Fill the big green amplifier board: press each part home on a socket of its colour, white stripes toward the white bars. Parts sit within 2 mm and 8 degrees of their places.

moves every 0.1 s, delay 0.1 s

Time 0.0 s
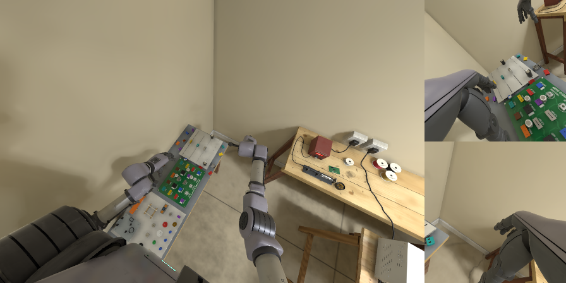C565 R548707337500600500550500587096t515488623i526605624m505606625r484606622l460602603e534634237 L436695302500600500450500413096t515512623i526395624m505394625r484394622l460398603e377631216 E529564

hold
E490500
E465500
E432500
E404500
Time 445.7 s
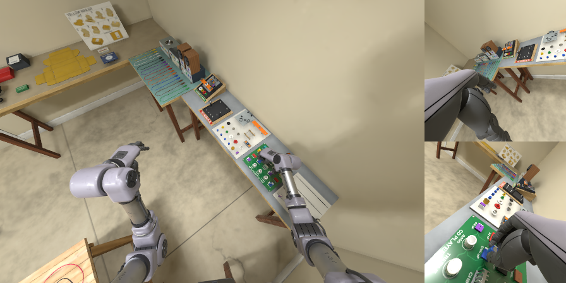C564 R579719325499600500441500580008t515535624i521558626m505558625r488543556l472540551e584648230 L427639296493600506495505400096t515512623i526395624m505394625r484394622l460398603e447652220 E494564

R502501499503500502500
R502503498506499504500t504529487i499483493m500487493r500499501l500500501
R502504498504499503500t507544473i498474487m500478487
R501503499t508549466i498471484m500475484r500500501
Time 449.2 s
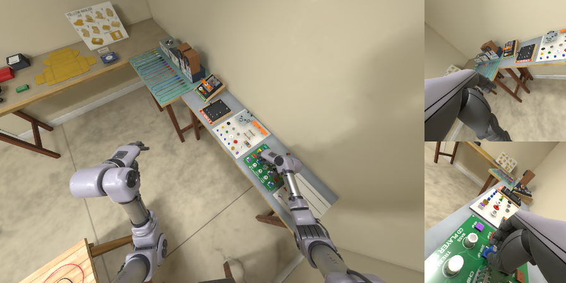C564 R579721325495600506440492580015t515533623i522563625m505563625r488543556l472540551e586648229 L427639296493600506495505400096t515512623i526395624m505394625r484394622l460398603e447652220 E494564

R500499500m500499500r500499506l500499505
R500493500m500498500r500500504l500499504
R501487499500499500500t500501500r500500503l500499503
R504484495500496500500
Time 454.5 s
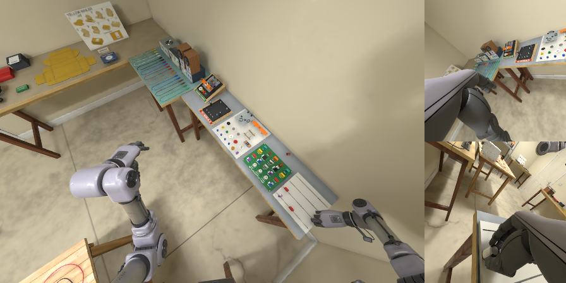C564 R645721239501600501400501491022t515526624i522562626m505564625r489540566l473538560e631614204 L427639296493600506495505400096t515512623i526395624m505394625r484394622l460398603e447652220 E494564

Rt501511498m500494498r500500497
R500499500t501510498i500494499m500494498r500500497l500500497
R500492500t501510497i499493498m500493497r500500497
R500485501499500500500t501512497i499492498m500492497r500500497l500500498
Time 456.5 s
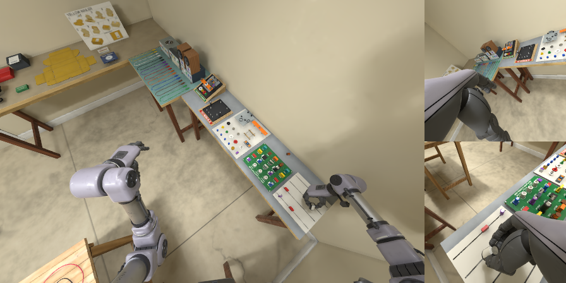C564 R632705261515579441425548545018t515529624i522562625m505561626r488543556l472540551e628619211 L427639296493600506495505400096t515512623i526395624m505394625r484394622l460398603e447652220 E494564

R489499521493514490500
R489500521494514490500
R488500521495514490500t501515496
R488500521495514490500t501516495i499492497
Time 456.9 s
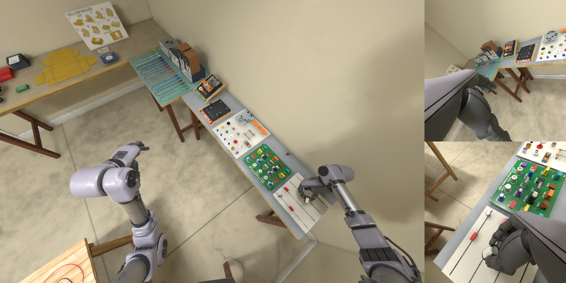C564 R627705269512572431442561554018t515529624i522562625m505561625r488543556l472540551e622627216 L427639296493600506495505400096t515512623i526395624m505394625r484394622l460398603e447652220 E494564

R488500521495514490500t502517495m500491496
R488500522496514490500
R488500522497515489500
R488500522497515489500
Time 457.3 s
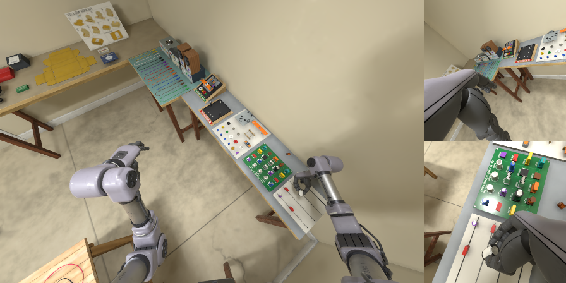C564 R621704279506565424469573560018t515529624i522562625m505561625r488543556l472540551e610636226 L427639296493600506495505400096t515512623i526395624m505394625r484394622l460398603e447652220 E494564

R488500521498514489500
R488500522499514489500
R488500521499514489500
R488500521500514489500
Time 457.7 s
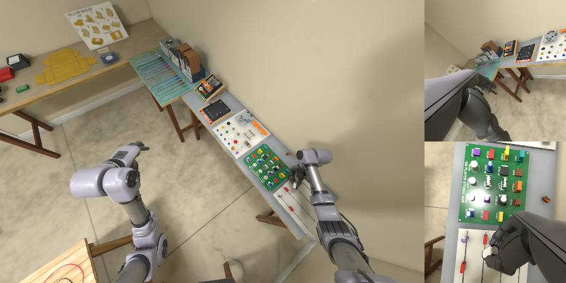C564 R616704288500562422492578562018t515529624i522562625m505561625r488543556l472540551e602640233 L427639296493600506495505400096t515512623i526395624m505394625r484394622l460398603e447652220 E494564

R488500522501515489500
R488500521501514489500
R488500521501514489500
R488500520502514489500
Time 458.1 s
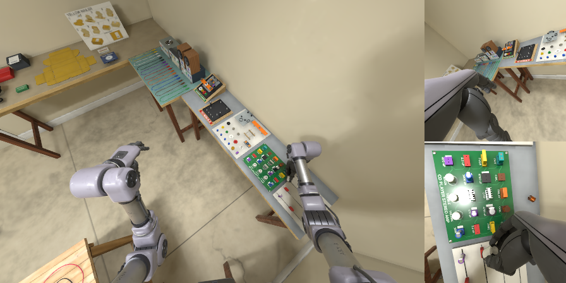C564 R610704298492564424523576561018t515529624i522562625m505561625r488543556l472540551e591642243 L427639296493600506495505400096t515512623i526395624m505394625r484394622l460398603e447652220 E494564

R489500520503514489500
R489500519504514489500
R488500519505514489500
R488500518505514490500
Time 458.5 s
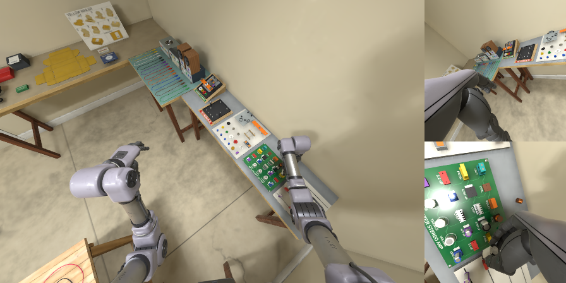C564 R604705307487570430548566558018t515529624i522562625m505561625r488543556l472540551e582643248 L427639296493600506495505400096t515512623i526395624m505394625r484394622l460398603e447652220 E494564

R489500518506514490500
R490500518507514489500
R489501517507513490500
R489501516507513491500
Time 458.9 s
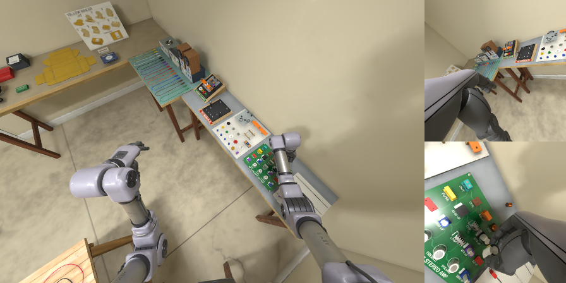C564 R599705315484579441569552551018t515529624i522562625m505561625r488543556l472540551e575643252 L427639296493600506495505400096t515512623i526395624m505394625r484394622l460398603e447652220 E494564

R490501516509513491500
R490501515509513490500
R490502513509513491500
R490502514510513491500
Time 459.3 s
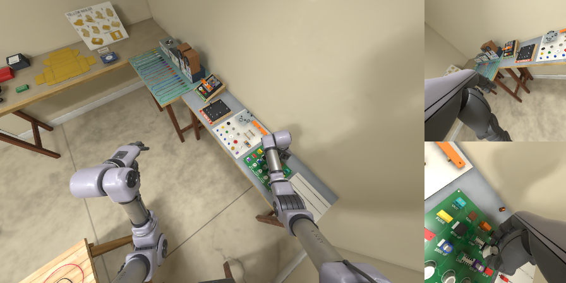C564 R595706322485587453583537542018t515529624i522562625m505561625r488543556l472540551e570643254 L427639296493600506495505400096t515512623i526395624m505394625r484394622l460398603e447652220 E494564

R492502512511512491500
R491502511512512492500
R492504510512512493500
R493505509512511493500
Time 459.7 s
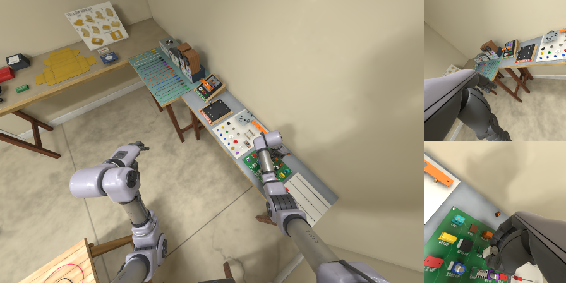C564 R591707329490596474594517528018t515529624i522562625m505561625r488543556l472540551e563644254 L427639296493600506495505400096t515512623i526395624m505394625r484394622l460398603e447652220 E494564

R493506508513511493500
R493508506513511493500
R496511504512510495500
R497513502510508496500
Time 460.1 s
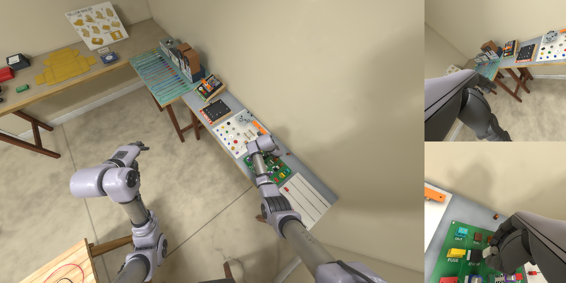C564 R589710332496600492599505516018t515529624i522562625m505561625r488543556l472540551e559644252 L427639296493600506495505400096t515512623i526395624m505394625r484394622l460398603e447652220 E494564

R499514500506504497500
R499514500
R500508501501501500500
hold
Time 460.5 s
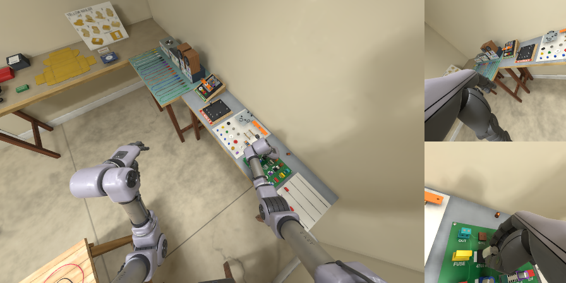C564 R589716333499600499599501510018t515529624i522562625m505561625r488543556l472540551e557645252 L427639296493600506495505400096t515512623i526395624m505394625r484394622l460398603e447652220 E494564

R500500500
Rt501518495i499493498
R500500500499499500500t502523492i499490497m500488495
R500502500499497498500t504539482i499482493m500480490r500499501l500499501
R499503500498496496500t508551468i498474487m500473483
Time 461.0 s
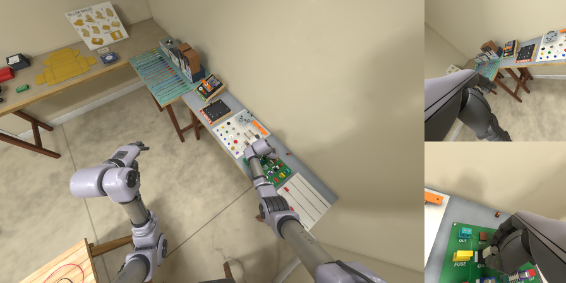C564 R589717333500600499599500511017t515530624i522562625m505561625r488543556l472540551e557644252 L427639296493600506495505400096t515512623i526395624m505394625r484394622l460398603e447652220 E494564

R499504499498497497500i498473487l500500499
R500503500t509550468i498472487m500471482r500501499l500501499
R501503500
R499505499t508546473i498475489m500473484
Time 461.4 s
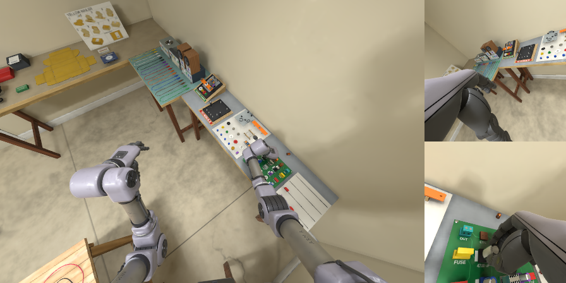C564 R589718333503600498599497514016t513531624i522562625m505562625r488542557l472540551e556644253 L427639296493600506495505400096t515512623i526395624m505394625r484394622l460398603e447652220 E494564

R499508498t509549468i498472486m500471482
R499509497
R499512495
R499514494i498472487
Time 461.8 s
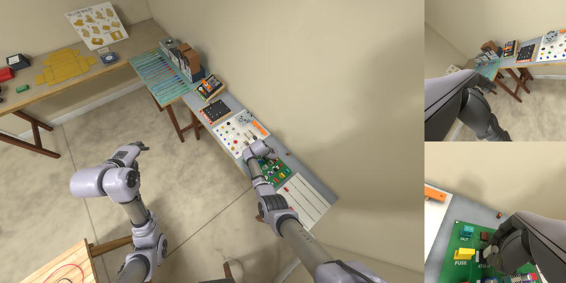C564 R589719333504600498599497514015t514532623i522562625m505562625r488543556l472540551e556644253 L427639296493600506495506400096t515512623i526395624m505394625r484394622l460398603e447652220 E494564

R499516493t509550468m500472484
R499516492
R498516493
hold
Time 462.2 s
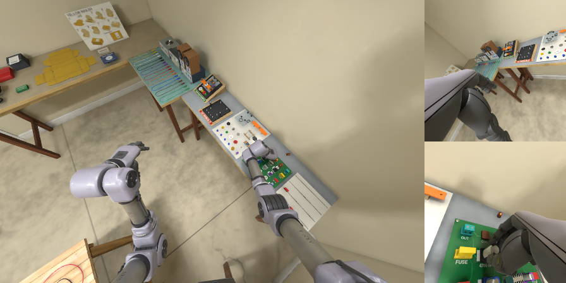C564 R588720333504600499599496514015t513531623i522561625m505562625r488543556l472540551e556644253 L427639296493600506495506400096t515512623i526395624m505394625r484394622l460398603e447652220 E494564

hold
R499512494
R499509495
R500506496
R500503497
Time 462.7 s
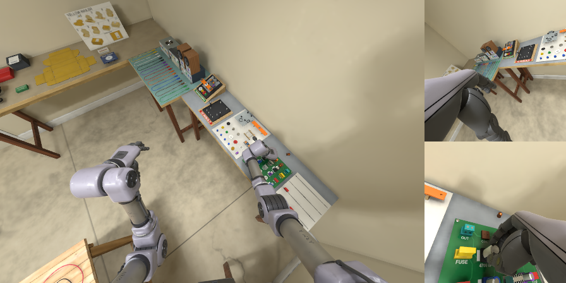C564 R588720333504600498599497514015t513532623i522562625m505562625r488543556l472540551e556644253 L427639296493600506495506400096t515512623i526395624m505394625r484394622l460398603e447652220 E494564

R500500498
R501498500
R501498500500500500500
hold
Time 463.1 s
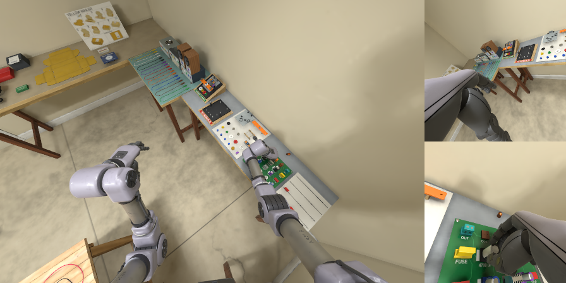C564 R588719333503600498599497514016t514532623i522562625m505562626r488543556l472540551e556644254 L427639296493600506495505400096t515512623i526395624m505394625r484394622l460398603e447652220 E494564

hold
Rt504529488i499485494m500485493
Rt500499500i500499500m500499500
Ri500501500m500501500
hold
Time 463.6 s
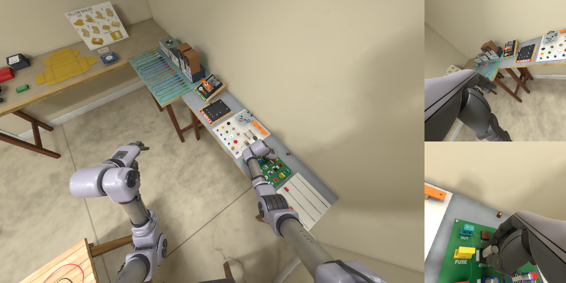C564 R589719333503600498599497514019t514529624i522563626m505563626r488543556l472540551e556644253 L427639296493600506495505400096t515512623i526395624m505394625r484394622l460398603e447652220 E494564

R500499500t499501499i500500499m500501499
Ri500501500
Rt500497500i500504500m500504500
Rt501493500i501509500m500508500r500498504l500498504
Rt502494501i501506500m500506500r500499505l501497505
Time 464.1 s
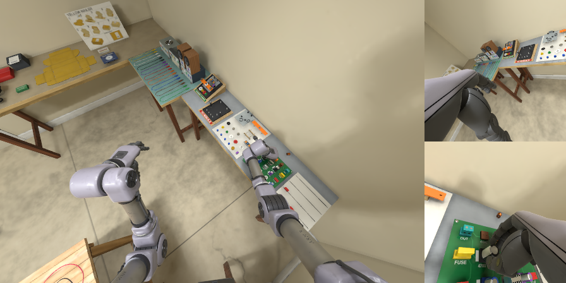C564 R589719333503600498599497514023t513528623i522566626m505565626r488543556l472540551e556644253 L427639296493600506495505400096t515512623i526395624m505394625r484394622l460398603e447652220 E494564

Rt501497501i500502500r500499505l501498506
R500496500t501500501r500499505l500499504
R500489500t500501500m500499500r500499505l500500503
R502486497500498500500r500499504
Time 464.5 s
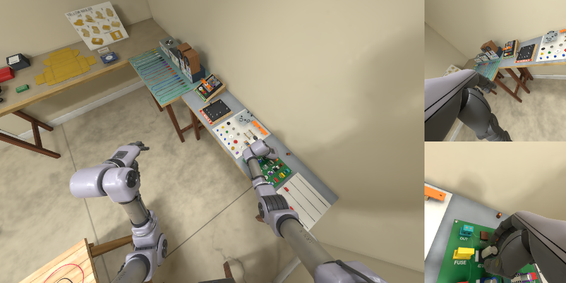C564 R589718333503600498599497514034t515522624i523571625m505571626r489541562l473537557e556644253 L427639296493600506495505400096t515512623i526395624m505394625r484394622l460398603e447652220 E494564

R504487491500496500500l500500501
R508490482500494500500
R512493474500492501500
R516496466500491501500
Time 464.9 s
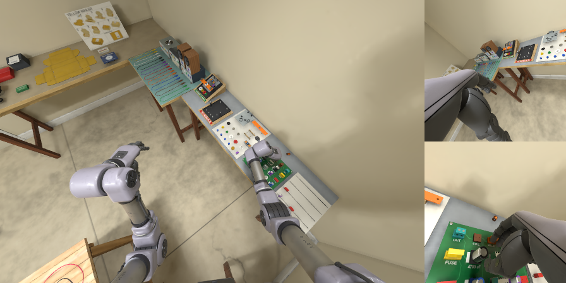C564 R591712329503600498598497520033t515523624i523571625m505570626r489540566l473537559e558648245 L427639296493600506495505400096t515512623i526395624m505394625r484394622l460398603e447652220 E494564

R520497459500490500500
R522498456500490501500
R523499454500490501500
R523500453500490501500
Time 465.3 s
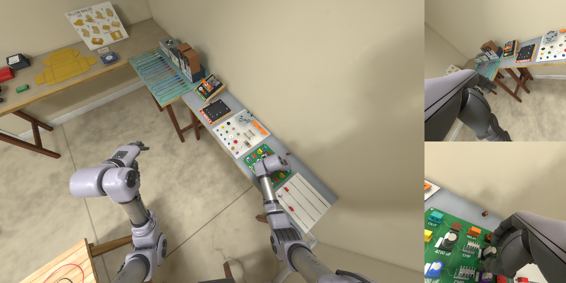C564 R599711312502600499594498534033t515523624i523571625m505570626r489540566l473537559e568653222 L427639296493600506495505400096t515512623i526395624m505394625r484394622l460398603e447652220 E494564

R522501453500490501500
R522502455500490501500
R520503459500491501500
R516505466500492500500
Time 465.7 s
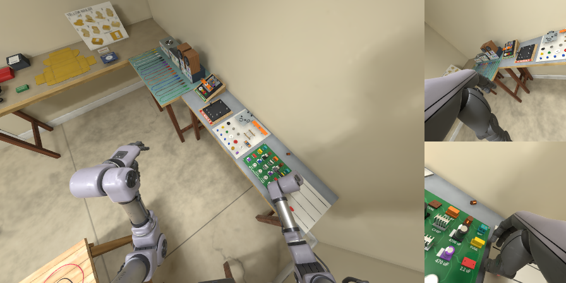C564 R609711291501600499588499548033t515523624i523571625m505570626r489540566l473537559e583649198 L427639296493600506495505400096t515512623i526395624m505394625r484394622l460398603e447652220 E494564

R513507473500492500500
R509509482500494501500
R505512490500496501500
R502510496
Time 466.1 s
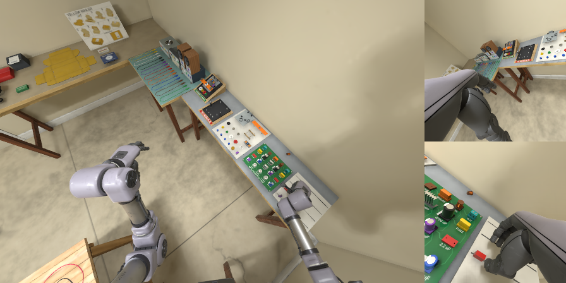C564 R615714279501600499581500558033t515523624i523571625m505570626r489540566l473537559e593642186 L427639296493600506495505400096t515512623i526395624m505394625r484394622l460398603e447652220 E494564

R500505499500499500500
hold
hold
hold
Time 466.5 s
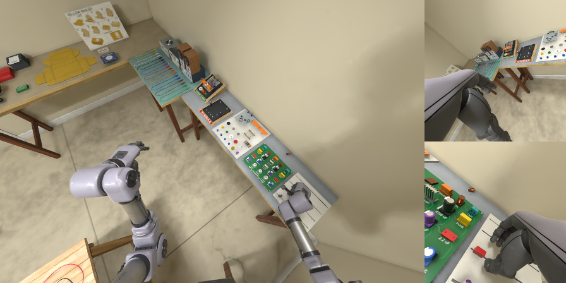C564 R615717278500600499580500560033t515523624i523571625m505570626r489540566l473537559e593642185 L427639296493600506495505400096t515512623i526395624m505394625r484394622l460398603e447652220 E494564

R497499505501500500500t500503500i500496500m500496500
R495500508t500505500i500495500m500495500
R495504508501501500500i500495500
R497508505t500504499i500497499m500497499
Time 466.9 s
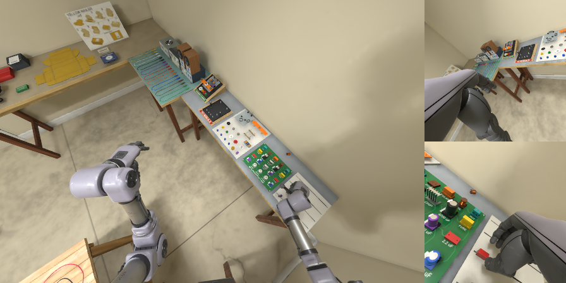C564 R614717280500600500580500560025t515526624i522567625m505566626r489540566l473537559e592643186 L427639296493600506495505400096t515512623i526395624m505394625r484394622l460398603e447652220 E494564

R499513502t502519494i499490497m500490496r500500498l500500499
R500516501t500501500i500500501m500499500r500500501l500500501
R500515500t501507498i500496499m500496499r500500499l500500499
R500512500t499491503i500505501m500505502r500500501l500500501
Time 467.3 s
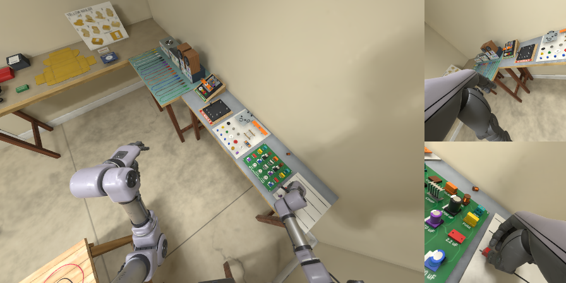C564 R613723281500600501581499559012t516535622i522562625m505561624r489540566l473537559e588646190 L427639296493600506495505400096t515512623i526395624m505394625r484394622l460398603e447652220 E494564

R500507500
Rt499493502m500504501
hold
Rt500499500
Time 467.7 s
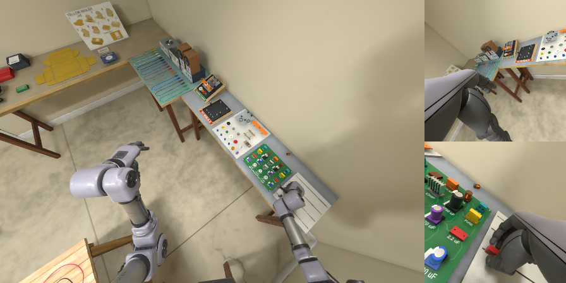C564 R613725281500600501581499559022t515529624i522565625m505565625r489540566l473537560e587646190 L427639296493600506495505400096t515512623i526395624m505394625r484394622l460398603e447652220 E494564

Rt500503500i500499500m500498500
Rt500506500i500496500m500495500
Rm500495500
Rt500505500i500496500m500495500
Rt500504500i500495500m500495500
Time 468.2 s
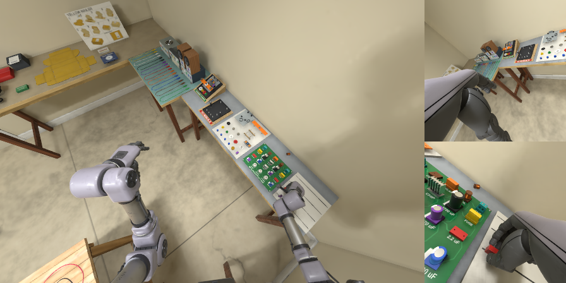C564 R613725281500600501581499559011t515534624i522561625m505559625r489540566l473537560e587646190 L427639296493600506495505400096t515512623i526395624m505394625r484394622l460398603e447652220 E494564

Rt500504500m500495500
Rt500499500i500495500m500500499
Rt501505498i500499499m500498498
Rt501512496i500496498m500495497r500500498l500500498
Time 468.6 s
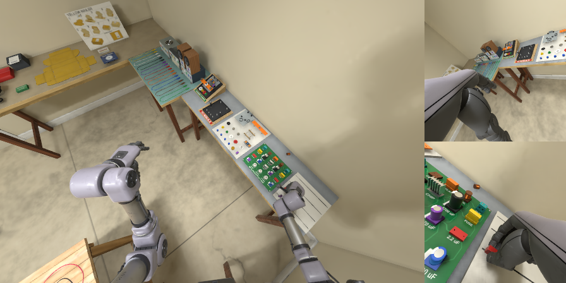C564 R613725281500600501581499559009t515534625i521558626m505558625r489540566l473537560e587646190 L427639296493600506495505400096t515512623i526395624m505394625r484394622l460398603e447652220 E494564

Rt502518494i500494497m500492497r500500497
R500499500t502518494i499492497m500491497r500500497l500500497
R500493500r500500497
R500486500r500500497l500500498
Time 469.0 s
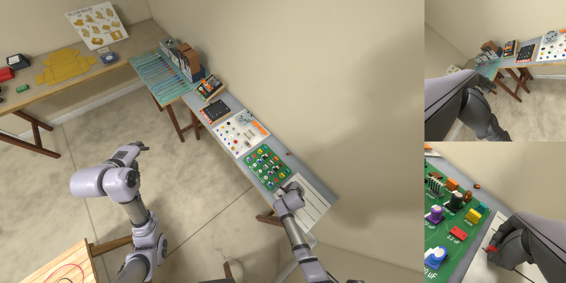C564 R613724281500600501581499559006t515537624i521558625m505557625r489540562l473537557e587646190 L427639296493600506495505400096t515512623i526395624m505394625r484394622l460398603e447652220 E494564

R498482502r500500497l500500498
R494482507501500499500r500500497l500500498
R488487514501499498500
R482492520502499498500r500501497l500501498
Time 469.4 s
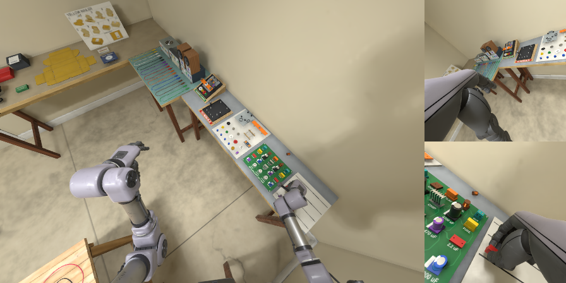C564 R612717283502600502580498559006t515537624i521558625m505557625r489540559l473537555e588645189 L427639296493600506495505400096t515512623i526395624m505394625r484394622l460398603e447652220 E494564

R479496524502500497500
R479500523502500497500
R482503520502499498500r500501499l500501498
R488506513
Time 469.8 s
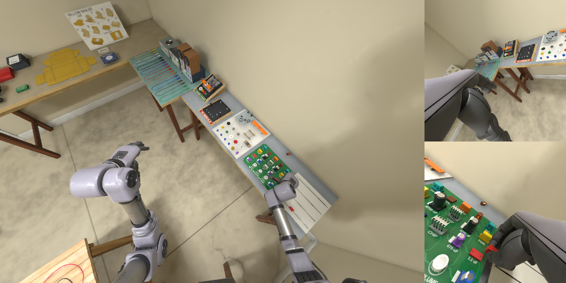C564 R602716294506600505580493560006t515537624i521558625m505557625r488541556l473539553e576651197 L427639296493600506495505400096t515512623i526395624m505394625r484394622l460398603e447652220 E494564

R495510506501500499500
R498512502
R500508500
R500502500
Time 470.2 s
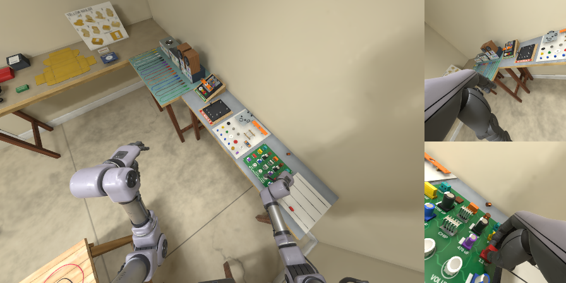C564 R601720296507600506580491560006t515537624i521558625m505557625r488542556l472539551e573652199 L427639296493600506495505400096t515512623i526395624m505394625r484394622l460398603e447652220 E494564

hold
hold
R500501499499497500500t502522491i499489496m500489494r500501500l500501500
R500502499498495499500t505537480i498481492m500481489r500500501
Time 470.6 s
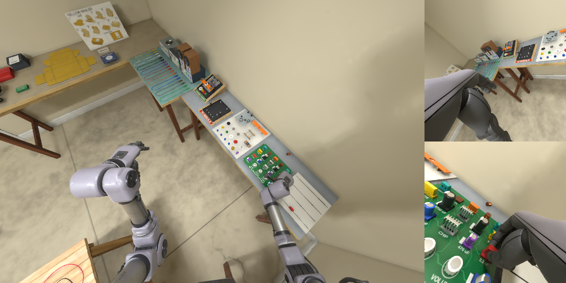C564 R601720296507600506579491560006t515537624i521558625m505557625r488542556l472539551e573652199 L427639296493600506495505400096t515512623i526395624m505394625r484394622l460398603e447652220 E494564

R500503499499496499500t508549466i498473486m500474483r500500501
R500504499t509549465
R500504499i498473486r500501499
R500504499t510548466m500473483
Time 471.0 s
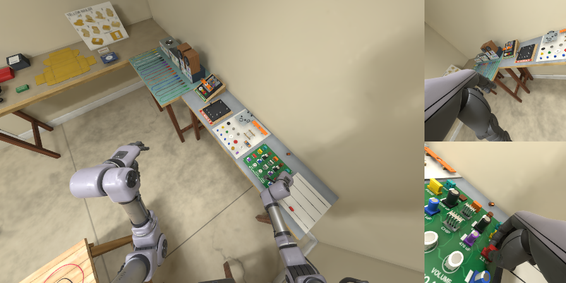C564 R601721295507600505576491564004t514538623i521558625m505557625r488542557l472540551e574651199 L427639296493600506495505400096t515512623i526395624m505394625r484394622l460398603e447652220 E494564

R499507498i498472485
R499509498
R499510497
R498512496
